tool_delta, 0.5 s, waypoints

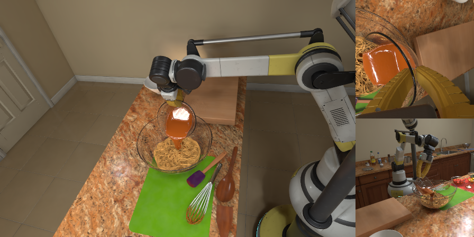R -71 614 736, 12 90 42, 27 -43 86, 3. Camera 858, -9 69 72, 99 12 0

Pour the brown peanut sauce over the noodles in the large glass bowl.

R504478465457504496498
